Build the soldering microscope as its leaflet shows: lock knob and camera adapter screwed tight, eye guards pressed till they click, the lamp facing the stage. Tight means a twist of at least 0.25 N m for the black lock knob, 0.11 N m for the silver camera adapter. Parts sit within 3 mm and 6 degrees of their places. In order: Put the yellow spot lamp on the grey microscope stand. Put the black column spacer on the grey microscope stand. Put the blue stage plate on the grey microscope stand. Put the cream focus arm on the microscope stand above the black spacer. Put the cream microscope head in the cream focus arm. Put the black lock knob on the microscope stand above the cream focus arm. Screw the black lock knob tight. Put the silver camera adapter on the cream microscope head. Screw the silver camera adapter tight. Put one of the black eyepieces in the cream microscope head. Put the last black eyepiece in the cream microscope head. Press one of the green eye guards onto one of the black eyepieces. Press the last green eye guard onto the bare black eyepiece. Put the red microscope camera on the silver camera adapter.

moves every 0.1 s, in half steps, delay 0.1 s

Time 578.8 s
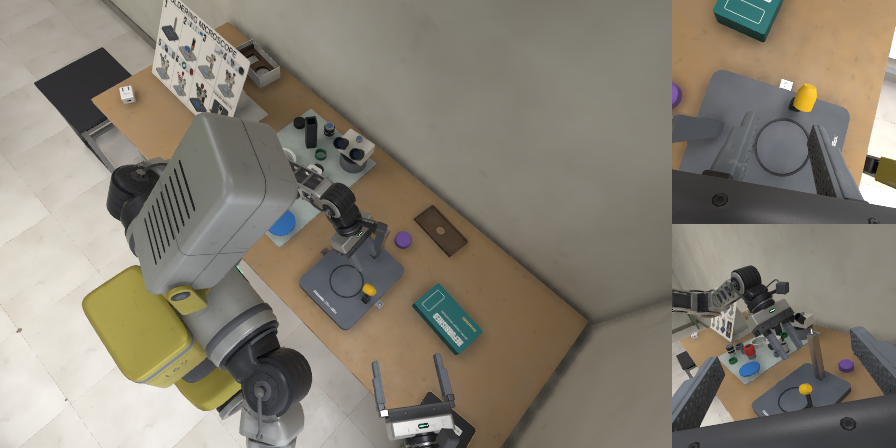C564 R549704278487507599599500513110e491712196 L536743346540586469439500421049e455717402

L471466591497482496500
L470488597497480496500
L468506600497480494500
L469512602497480494500
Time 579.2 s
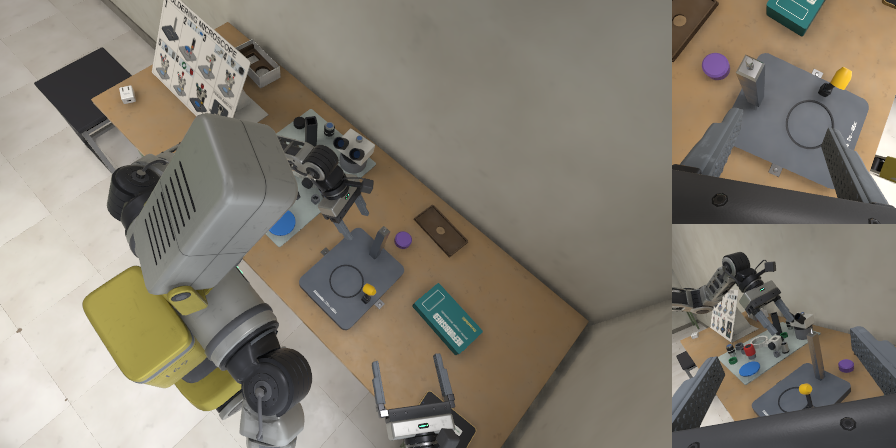C564 R549704278487507599599500513110e491712196 L530737367548584474451500413070e440716411

L469514602497478494500
L467514602497478494500
L467514604497480494500
L467512604497480494500
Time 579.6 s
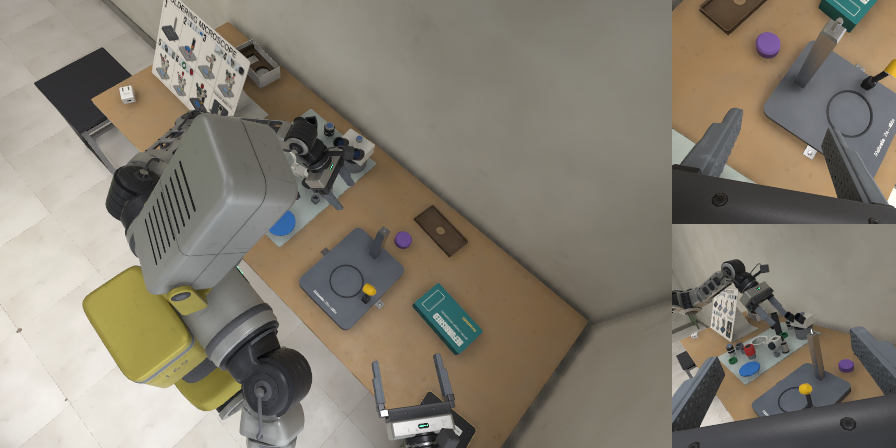C564 R549704278487507599599500513110e491712196 L523740387554581479464500407070e426716414

L467514604499478494500
L467514602499478494500
L467512604499478494500
L467512604499478494500
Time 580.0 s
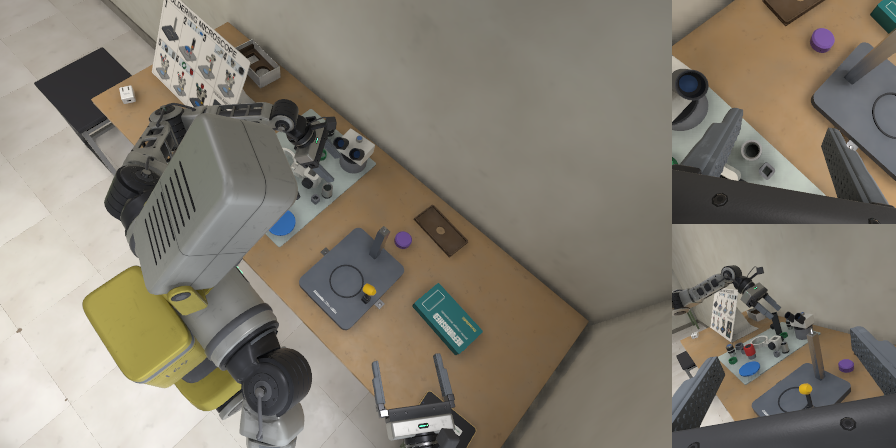C564 R549704278487507599599500513110e491712196 L516743410561578487479500402070e412714415

L467512604499478494500
L467512604501480494500
L467512604501480494500
L467514602501478494500
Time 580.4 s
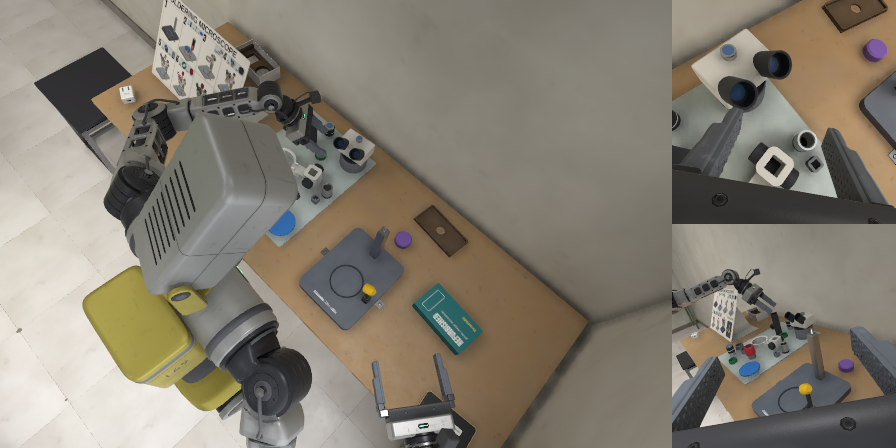C564 R549704278487507599599500513110e491712196 L508745436566575498497500400070e403711415

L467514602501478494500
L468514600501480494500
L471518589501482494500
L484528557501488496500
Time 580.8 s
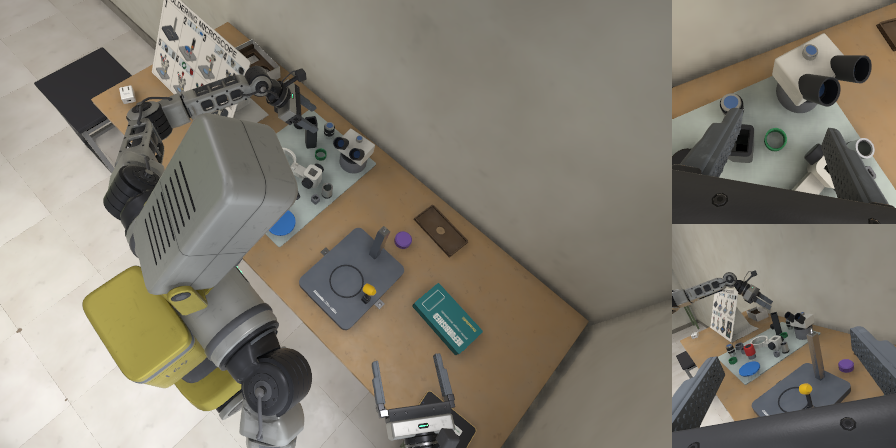C564 R549704278487507599599500513110e491712196 L502748456569572508511500401070e402711415

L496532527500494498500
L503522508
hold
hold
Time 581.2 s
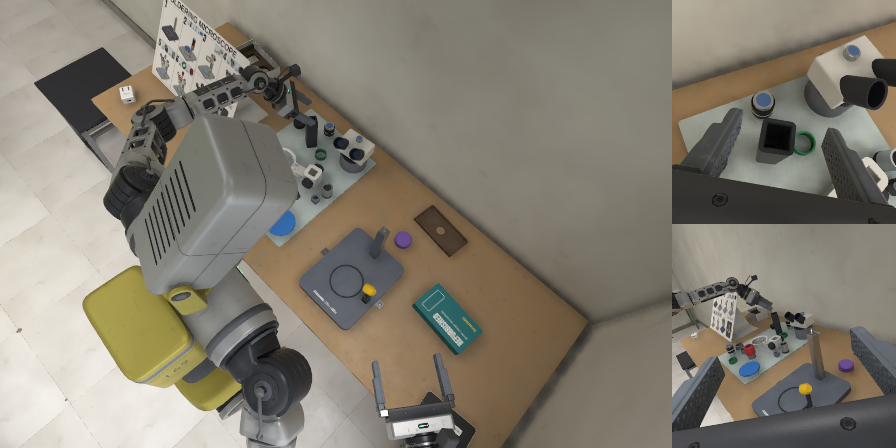C564 R549704278487507599599500513110e491712196 L500754464570571512517499401070e404713414

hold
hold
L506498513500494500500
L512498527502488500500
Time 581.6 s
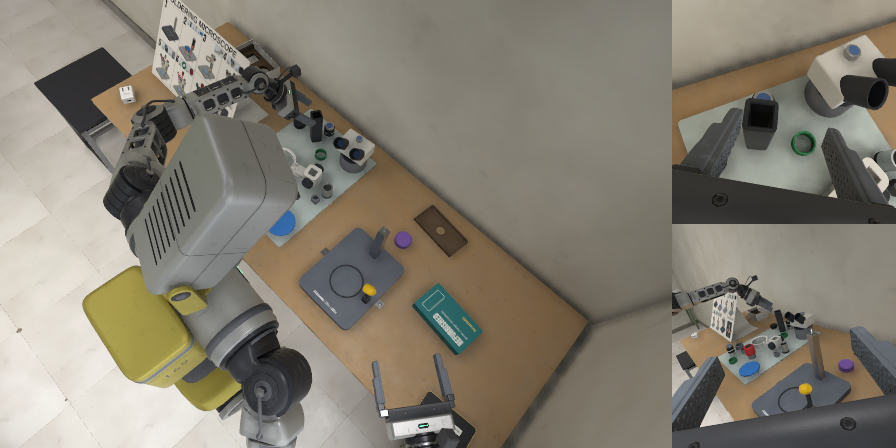C564 R549704278487507599599500513110e491712196 L500754464570571512518499402070e405713414

L516498528502486502500
L514498524500486500500
L508500515500492500500
hold
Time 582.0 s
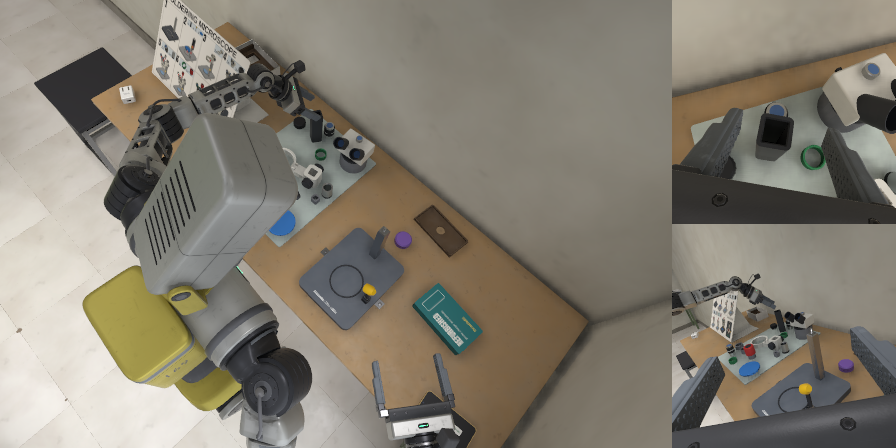C564 R549704278487507599599500513110e491712196 L503753469568571519527500404070e408713415

hold
hold
L502518502
L504536501
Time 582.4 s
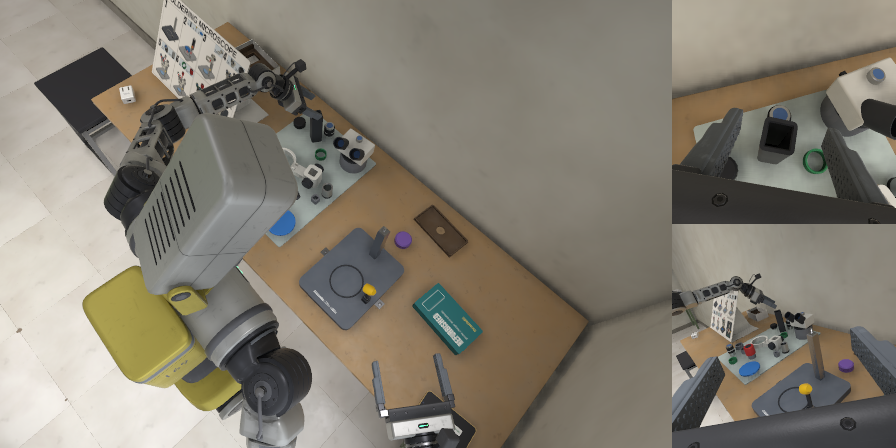C564 R549704278487507599599500513110e491712196 L503755470568571520527501404070e409714415

L506548501
L509550503
L508544501
L504532499
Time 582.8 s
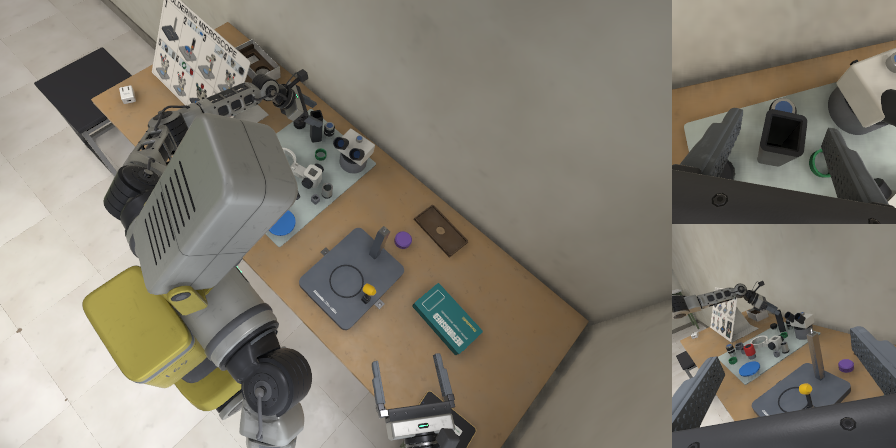C564 R549704278487507599599500513110e491712196 L505765471568571520527500404070e413718413

L502516500498500500500
hold
hold
L500500500500500500460
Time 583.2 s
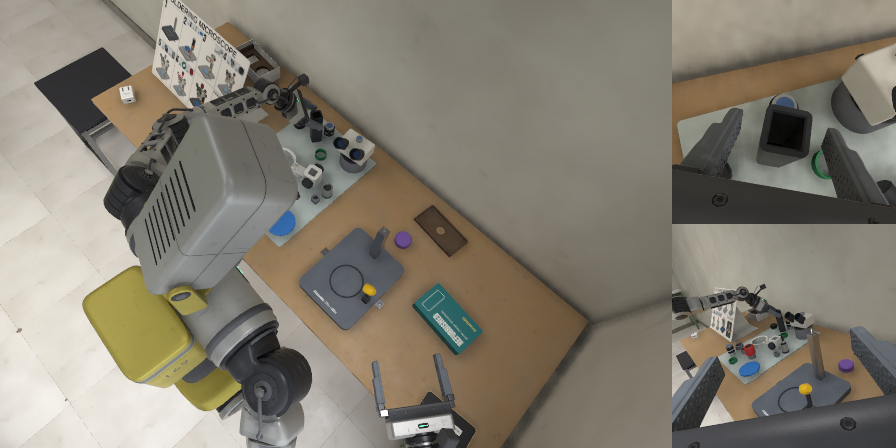C564 R549704278487507599599500513110e491712196 L505767471568571519527500404070e414718413

L500500500500500500460
L500500500500500500460
L500500500500500500490
L500498500500500500490
L500490500500500500490
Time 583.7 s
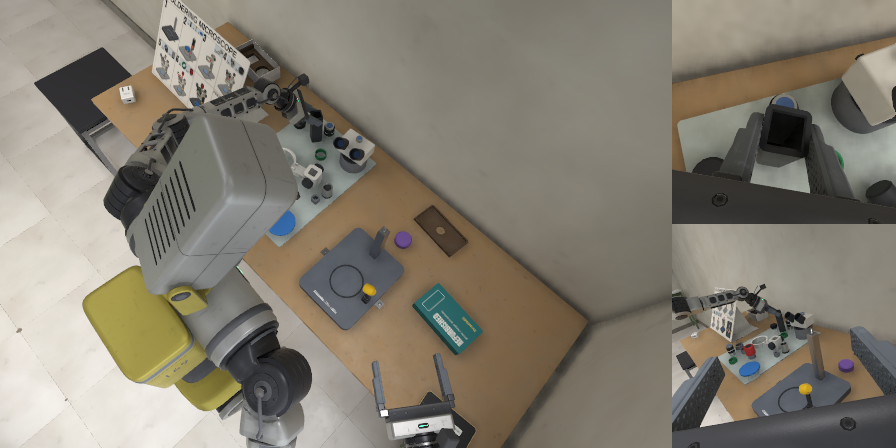C564 R549704278487507599599500513110e491712196 L505767471568571519527500404036e414718413

L500476500
L500462500
L500454500
L500458500
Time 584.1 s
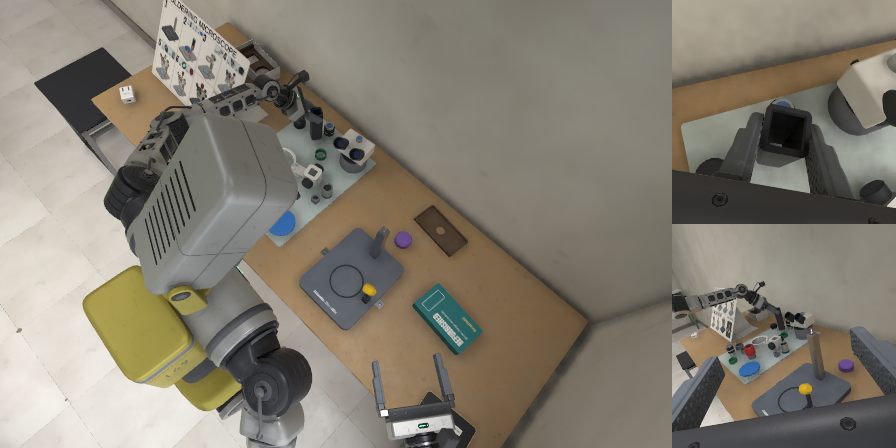C564 R549704278487507599599500513110e491712196 L505763471568571519527500404036e413717414

L500470500
L500486500
hold
L500498500
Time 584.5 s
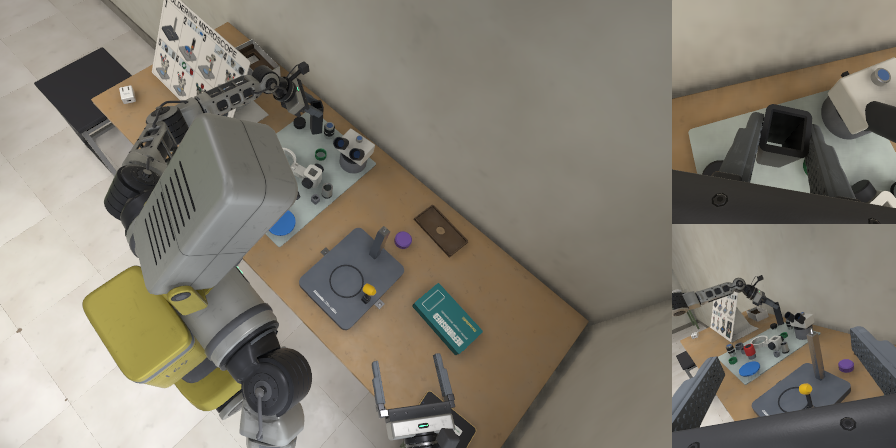C564 R549704278487507599599500513110e491712196 L505756471568571519527500404036e412714415

hold
L502496498
L504484489500502500500
L509466478500506500500
L515444465500510500500
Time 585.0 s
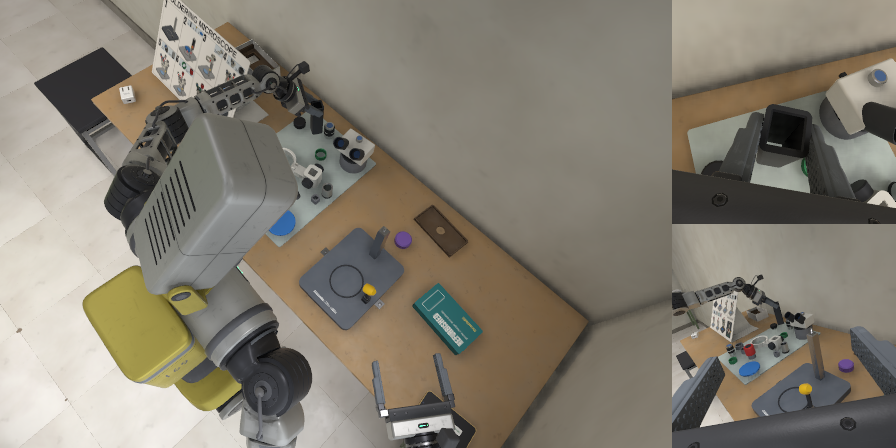C564 R549704278487507599599500513110e491712196 L506755470568571518527500404036e411714415

L520428455500514500500
L525418448500514500500
L526414446500516498500
L526416444500516498500
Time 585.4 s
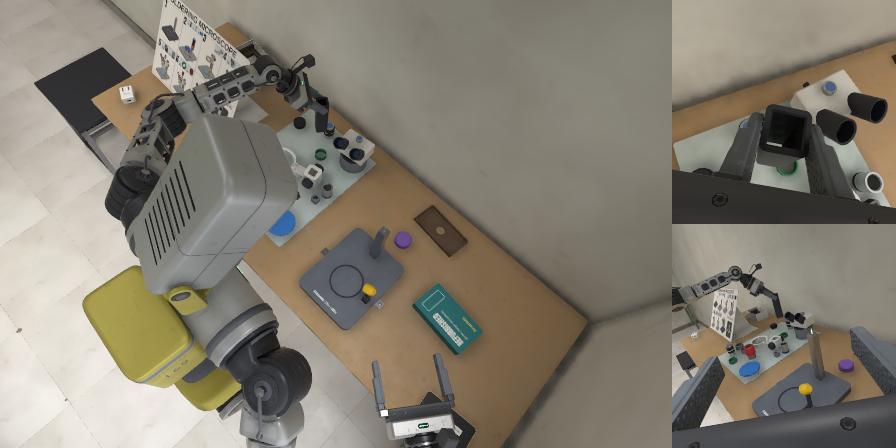C564 R549704278487507599599500513110e491712196 L511737459569571512517500401036e410708417

L527422437500518500500
L535444424500522500500
L541468409500526500500
L542482403500526500500
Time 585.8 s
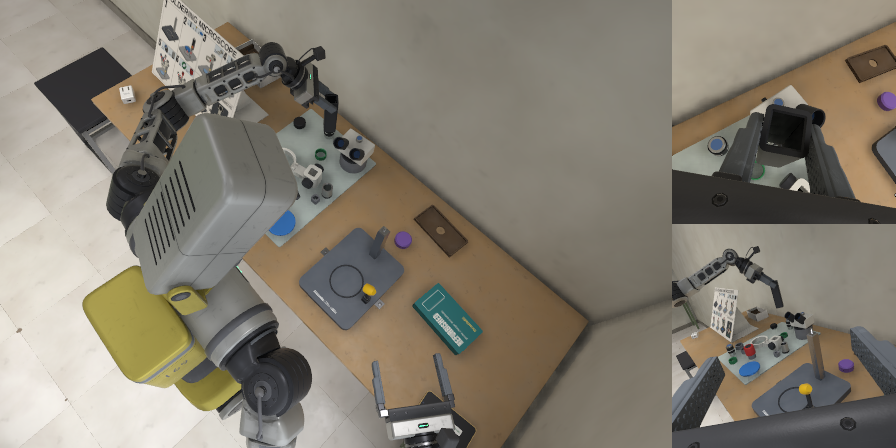C564 R549704278487507599599500513110e491712196 L516724446571571503504500400036e413705419

L542484403500526500500
L542486403500528500500
L542484403500528500500
L542484403500528500500
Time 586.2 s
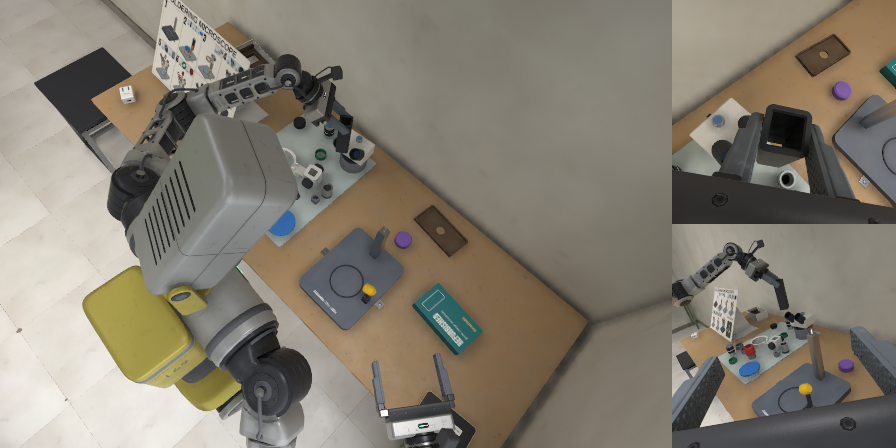C564 R549704278487507599599500513110e491712196 L525720424569571488483500401036e421706418

L542486403500528500500
L542484403500528498500
L542484401500528500500
L540484403500526500500
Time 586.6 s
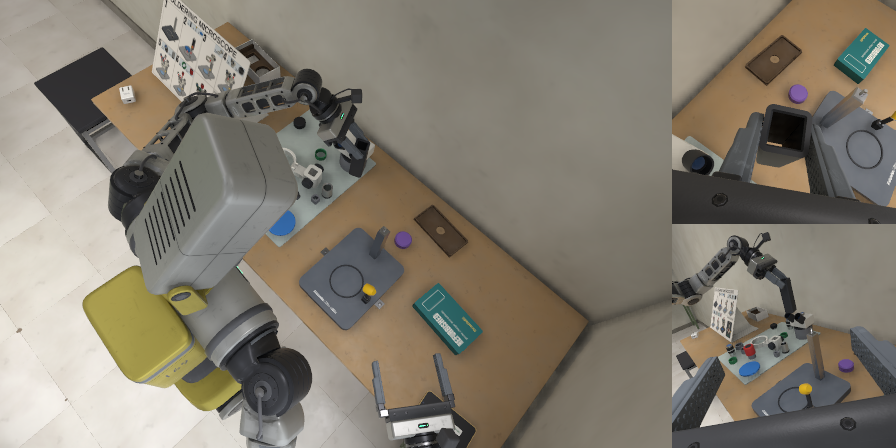C564 R549704278487507599599500513110e491712196 L536716400565571472460501408036e436706416

L540486403500526500500
L540486403500528500500
L540484405500528500500
L537486408498526498500
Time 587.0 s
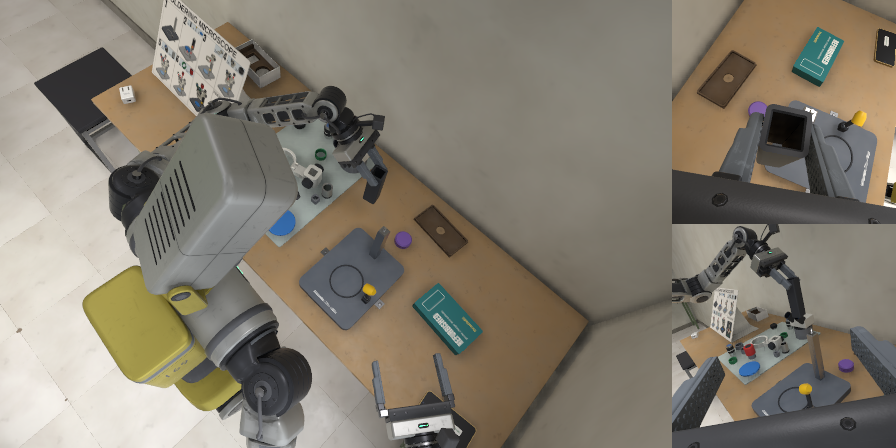C564 R549704278487507599599500513110e491712196 L545713378557572459442500419036e451704411

L532492416500522500500
L522506444500516500500
L512518472
L505516491
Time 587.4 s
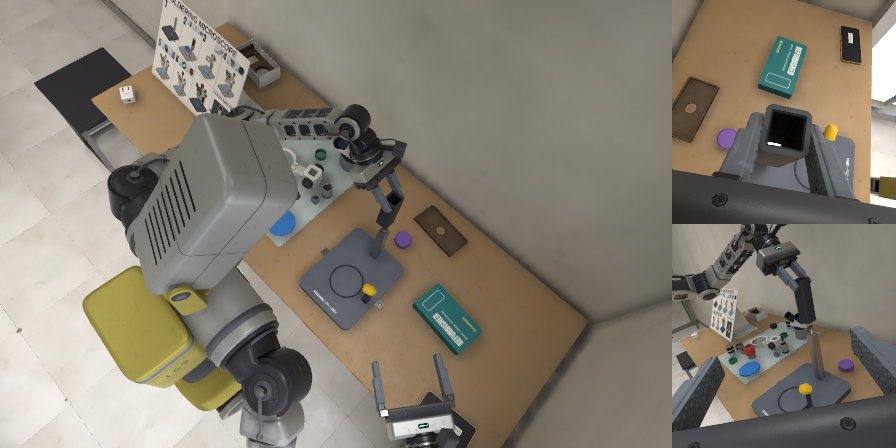C564 R549704278487507599599500513110e491712196 L551713363550571451430500428036e459704406

hold
L500498500500502500500
hold
hold
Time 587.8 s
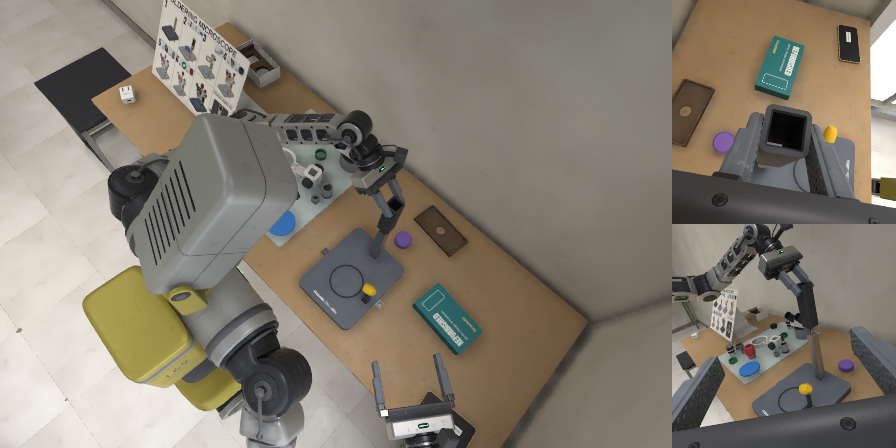C564 R549704278487507599599500513110e491712196 L551715362550571451430500429036e460704405

L500508500
L500518498
L500522498
L500522500e495518495
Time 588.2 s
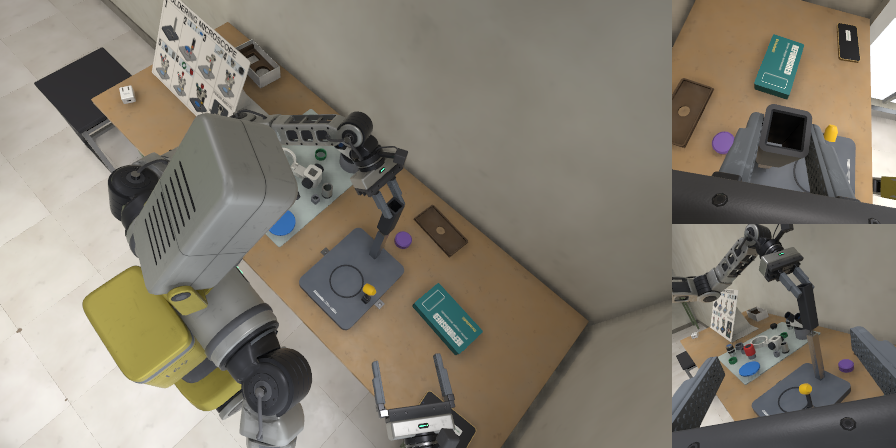C564 R549704278487507599599500513110e491712196 L551717362550571451430500429036e459706405

L498520502
L500522500
L500530500
L500538500
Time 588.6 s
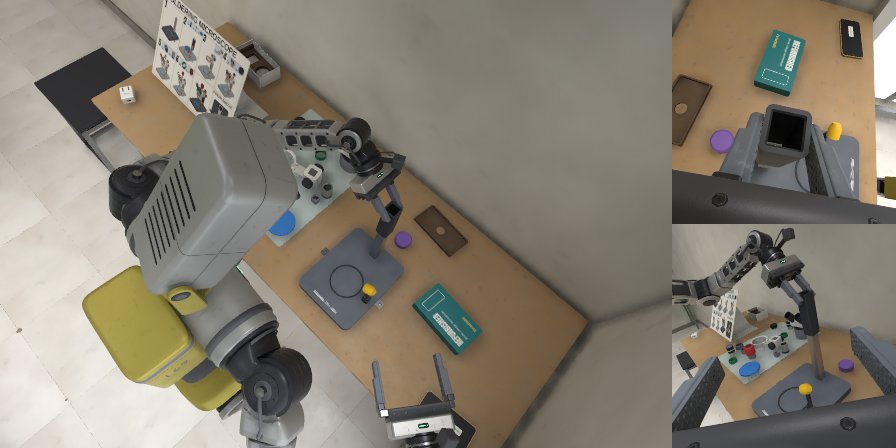C564 R549704278487507599599500513110e491711196 L551721362550571451430500429036e458709404

L500550500
L500558500
L500562502
L498562502
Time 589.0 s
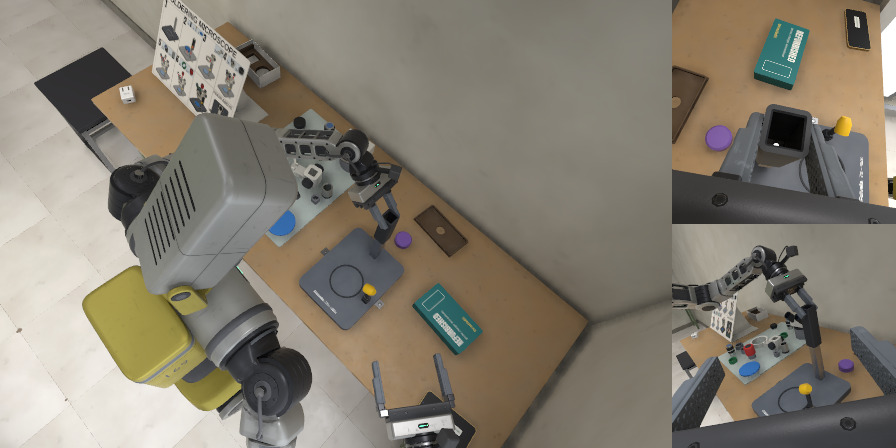C564 R549704278487507599599500513110e491711196 L551734362550571451430500429036e456715403

L498564500
L500564500
L500562500
L500560500
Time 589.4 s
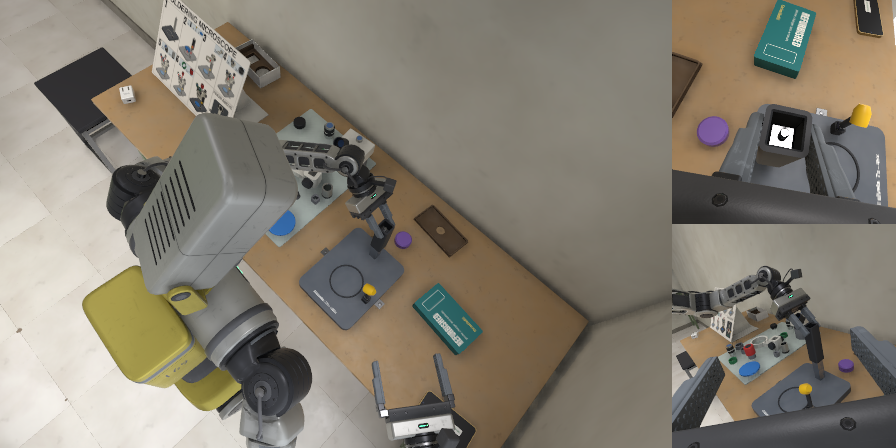C564 R549704278487507599599500513110e491711196 L551748362550571451430500429036e453721400

L500560500
L500560502
L500546500
L500532500
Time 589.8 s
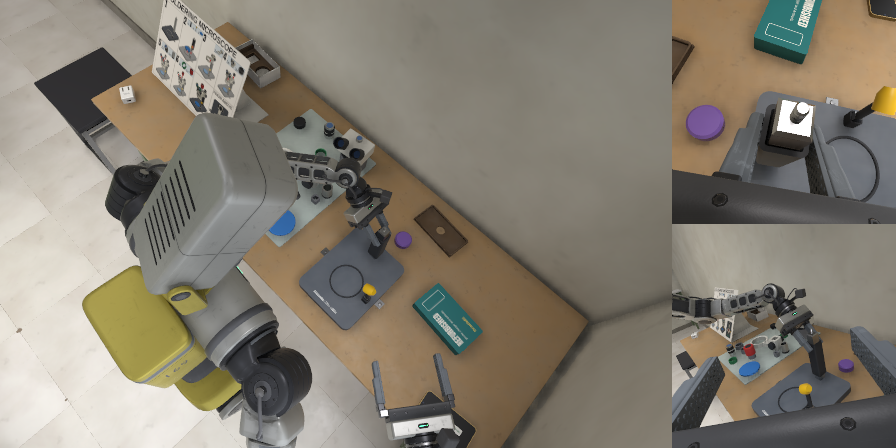C564 R549704278487507599599500513110e491711196 L551760362550571450430500429036e452725398

L500516500
hold
hold
L498506502502500500518
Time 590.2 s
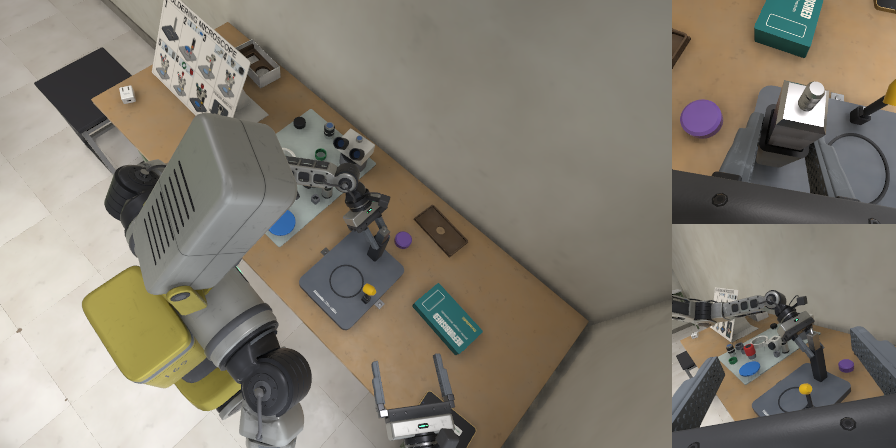C564 R549704278487507599599500513110e491711196 L551763362550571450430500429036e452726397

hold
hold
L500498498
hold
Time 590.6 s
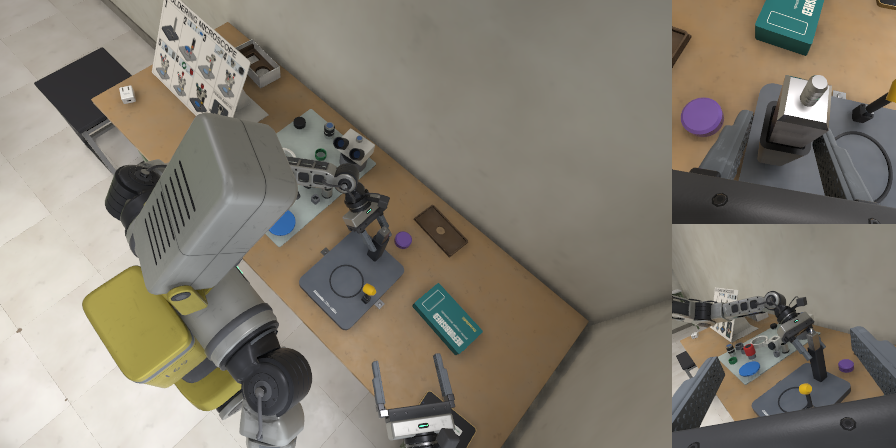C564 R549704278487507599599500513110e491712196 L551764362550571451430501429054e452726397

hold
L497480505
L491460509
L482446517498496498500
L471450525495492497500
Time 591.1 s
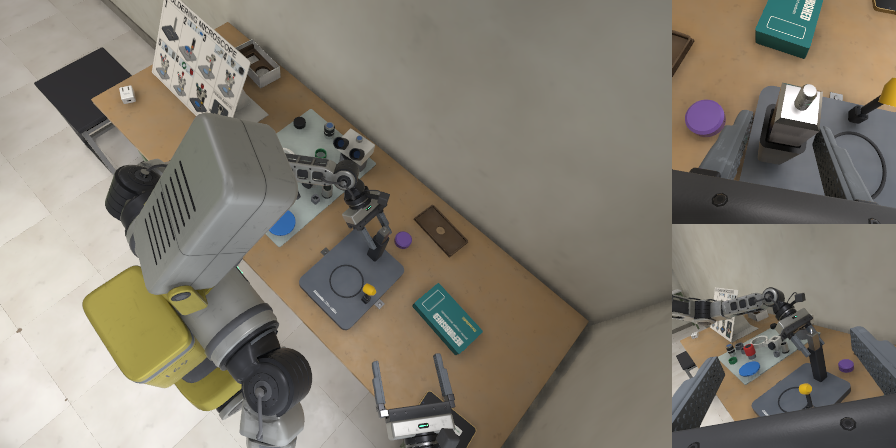C564 R549704278487507599599500513110e491711196 L550760363550571451430501429054e451725399

L453482537493484491500
L436520548488476486500e391538514
L423536550487472484500
L416538549490468485540
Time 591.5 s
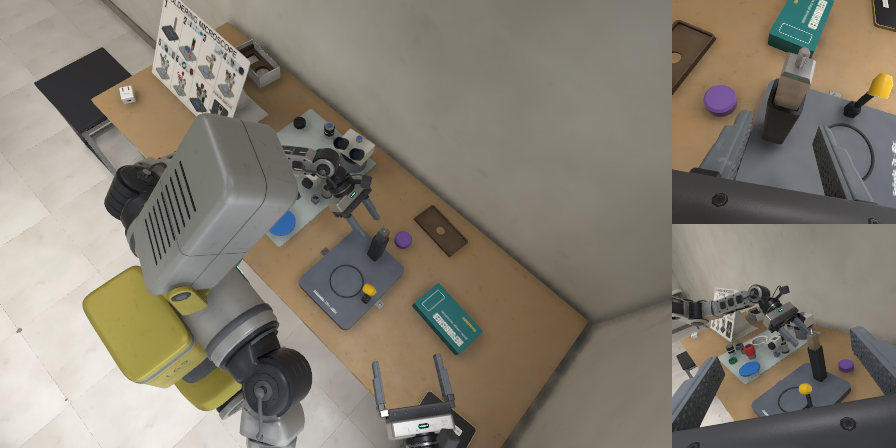C564 R549704278487507599599500513110e491712196 L538757372563563455441501419054e428729404

L414534545493466491540
L409530542497466494540
L404524537500466500524
L399520531501466506500
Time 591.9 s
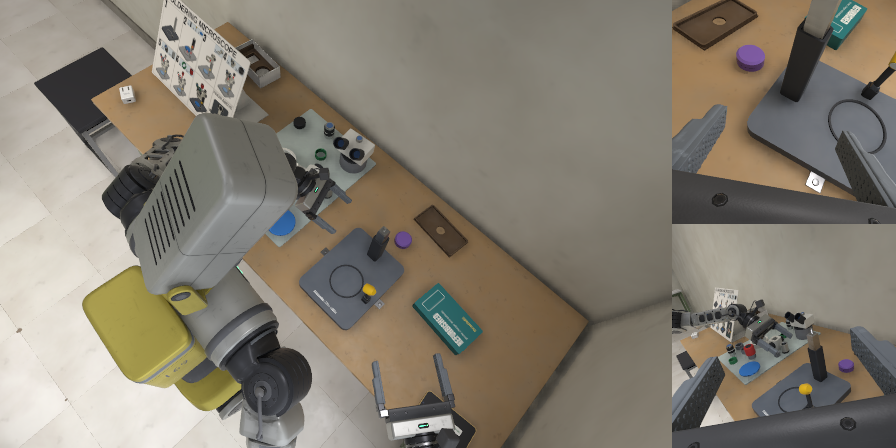C564 R549704278487507599599500513110e491712196 L518764382577557471464501407109e401729403

L402516523502466512500
L403514516503468518500
L407512512503470522500
L412512507502470524500
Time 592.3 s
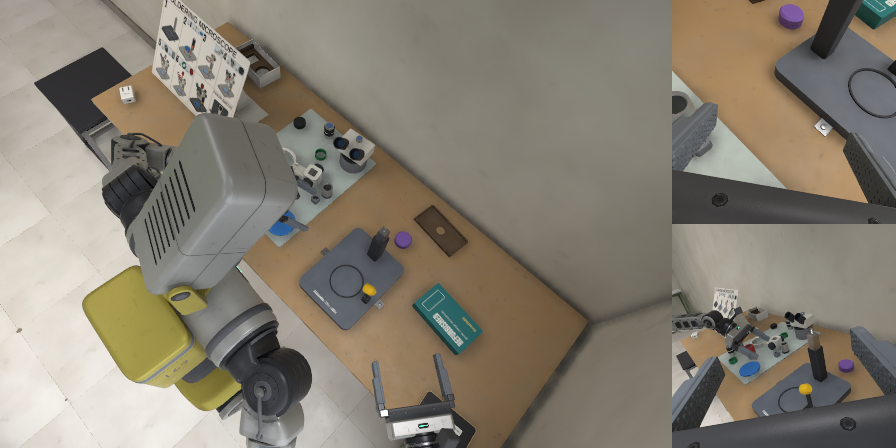C564 R549704278487507599599500513110e491712196 L496767387575565491489500401110e382722399

L418512504500474524500
L427516501500478524500
L456526501500484516500
L482534501499492508500
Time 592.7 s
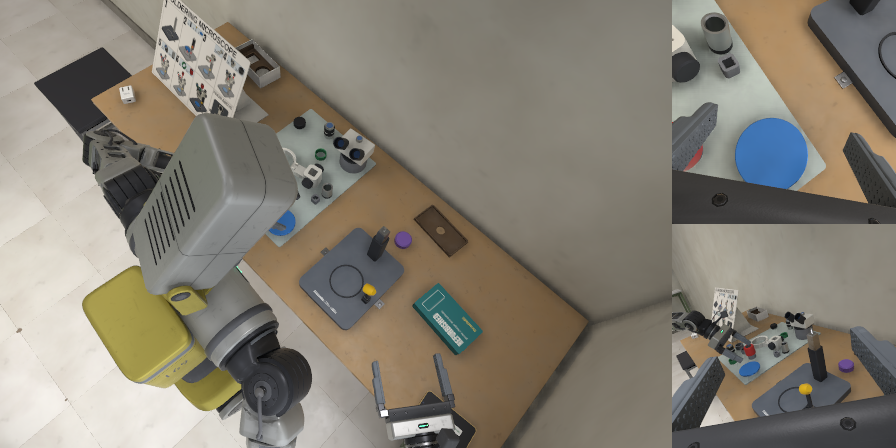C564 R549704278487507599599500513110e491712196 L480770387563577504507500400110e374718396

L496524501
L500510500500500502500
hold
hold
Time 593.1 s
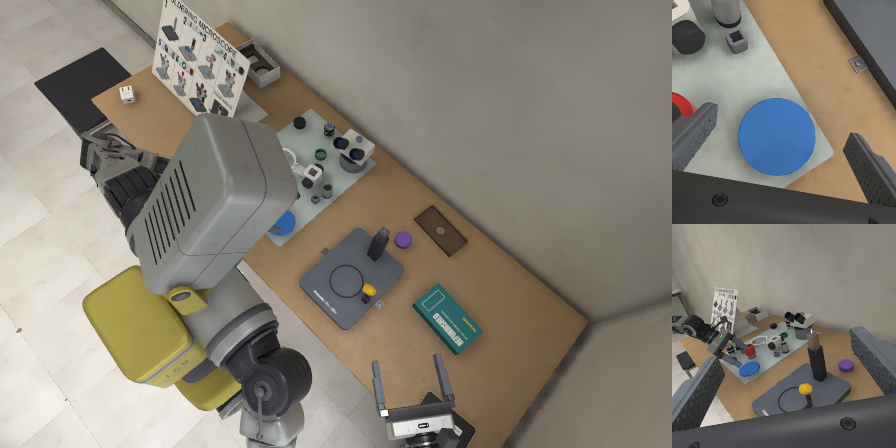C564 R549704278487507599599500513110e491712196 L479774387562579505509500400110e374720395

L502518500
L504536499
L506548499
L506552501500500502500
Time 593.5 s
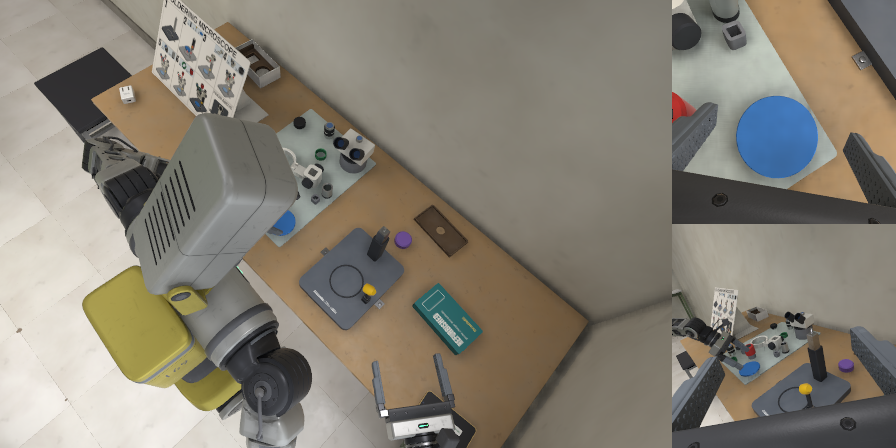C564 R549704278487507599599500513110e491712196 L479779387562579505509500400110e375723393

L506544499
L504530501
L502516500
hold
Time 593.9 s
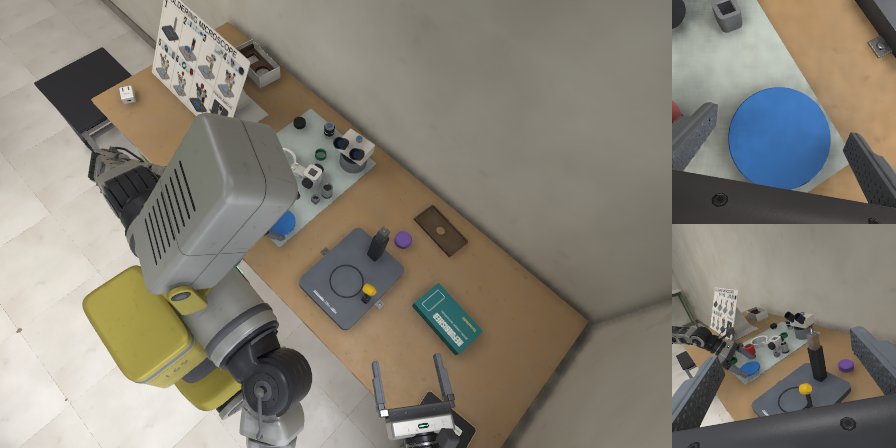C564 R549704278487507599599500513110e491712196 L480787387561579505509500400110e377727391

hold
L500500500498500500460
L500500500498500500460
L500500500500500500460
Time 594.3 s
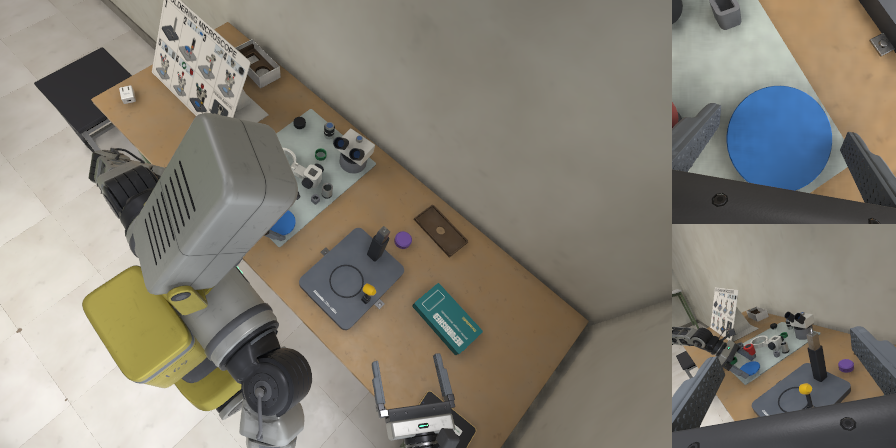C564 R549704278487507599599500513110e491712196 L481788387561579505509499400088e377727391

L500500500500500500490
L500498500500500500490
L500488500500500500490
L500476502
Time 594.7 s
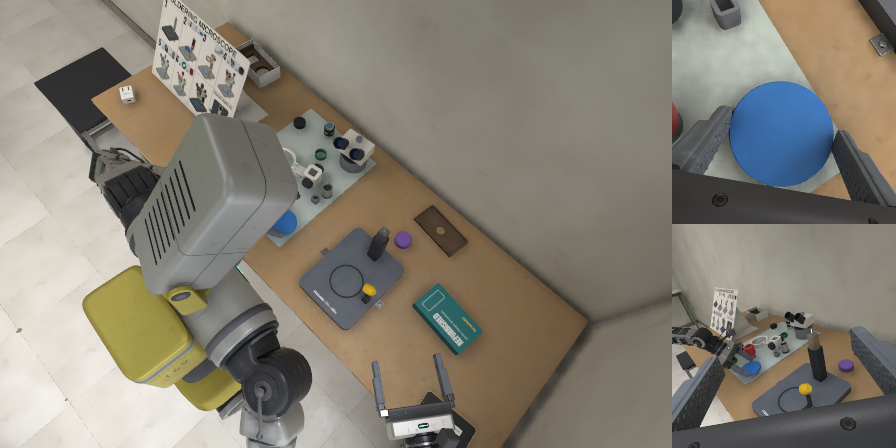C564 R549704278487507599599500513110e491712196 L481787387561579505509500400088e377727391

L500464502
L500456500
L500460500
L500470500
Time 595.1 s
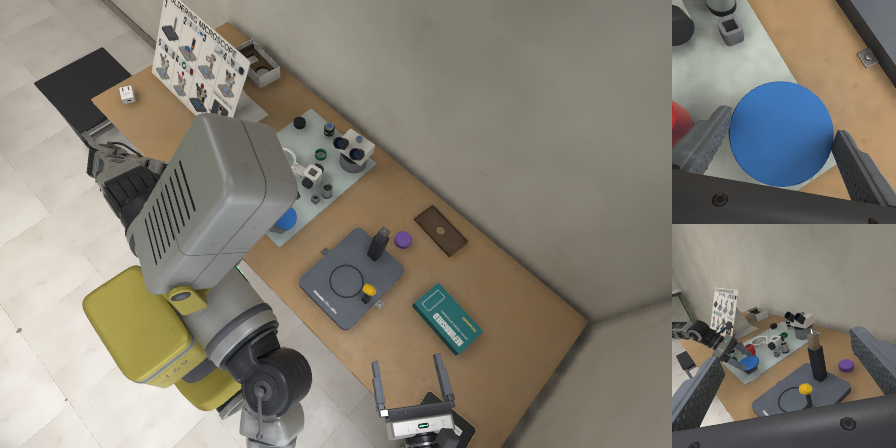C564 R549704278487507599599500513110e491712196 L480778387561579505509500400088e376724394

hold
L500496500
hold
hold
L517500493500504500500
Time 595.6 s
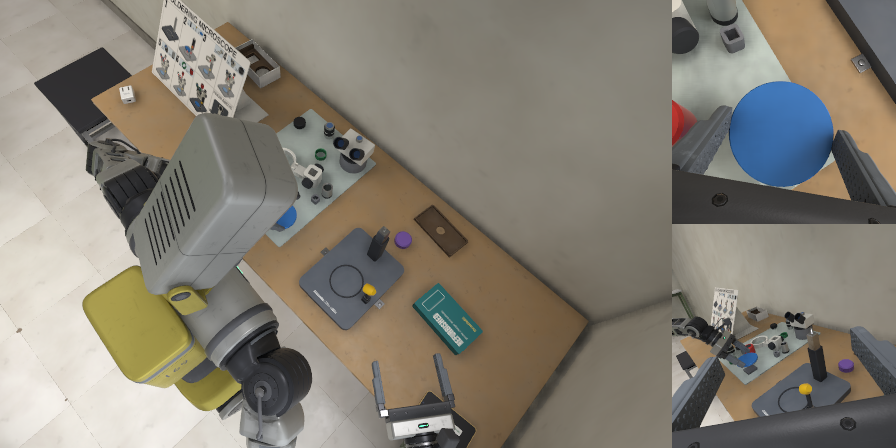C564 R549704278487507599599500513110e491712196 L480776387561579505509500400088e376723394

L536500486500508500500
L557502477500512500500e555542502
L574502467500516500500
L581500458500520500500
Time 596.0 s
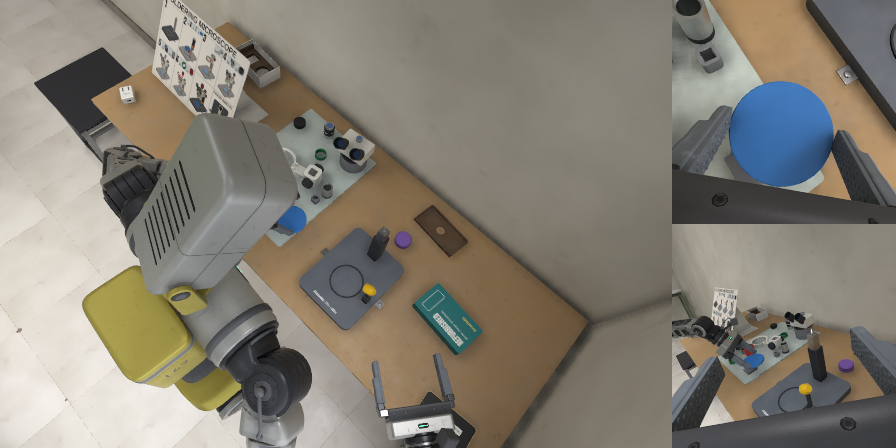C564 R549704278487507599599500513110e491712196 L492777382561579500500500400088e388732394

L581500449500520500500
L581500443500520500500
L578500438500522500500
L571502431500522500500
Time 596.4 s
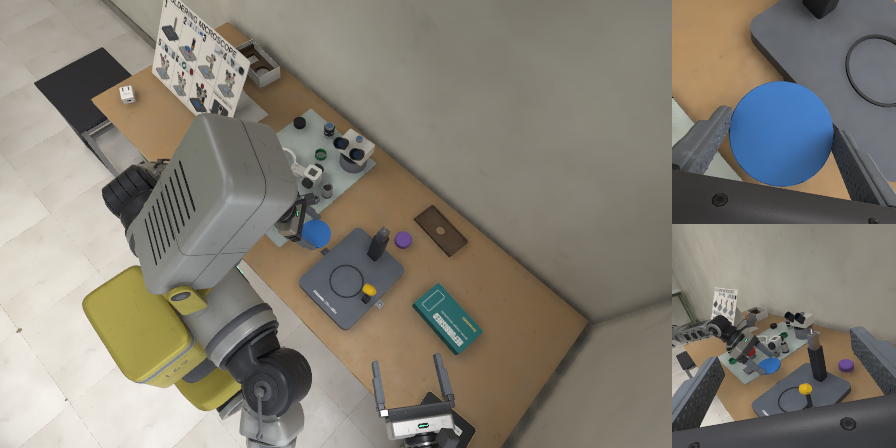C564 R549704278487507599599500513110e491712196 L510777370560580490483500401088e407741391

L566502427500520498500
L561502422500520498500
L555502419500520500500
L547504420500520500500
